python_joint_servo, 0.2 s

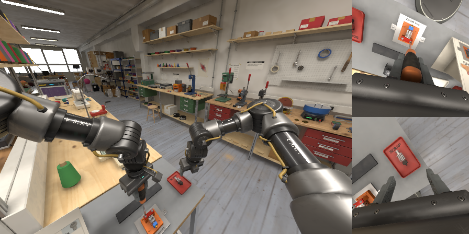R joints 107 37 -119 115 -64 -12 -14, 542 -263 147, 31 0 -95, 0 -100 0, 70. L joints 125 -8 -125 101 -44 27 -129, 463 -16 214, 0 0 -100, -53 85 0, 29. Torso joints 841. Base. Camera 137 -34 672, 85 -33 -40, -36 -93 0
right.servo_j([1.873, 0.642, -2.075, 2.008, -1.109, -0.217, -0.250])
right.gripper.move(0.070)
left.servo_j([2.183, -0.139, -2.189, 1.763, -0.769, 0.474, -2.244])
left.gripper.move(0.029)
torso.move(0.841)
base.move(0.000, 0.000, 0.000)

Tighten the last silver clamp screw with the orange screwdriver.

right.servo_j([1.873, 0.641, -2.076, 2.007, -1.108, -0.217, -0.250])
left.servo_j([2.140, -0.111, -2.121, 1.756, -0.864, 0.451, -1.797])
left.gripper.move(0.000)
